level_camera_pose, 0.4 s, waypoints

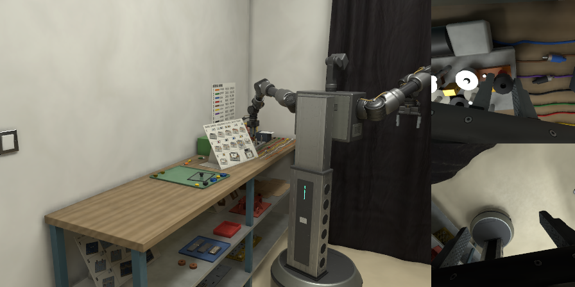R 1235 356 2264, 0 100 0, 70 0 -72, 110. L 304 530 2860, 0 100 0, 69 0 72, 29. Base. Camera 612, 0 20 98, 100 0 0
R809589816500600500570500428110 L576632965500600500569500572029 B500500500

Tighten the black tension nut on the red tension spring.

L575632965500600500598500481000
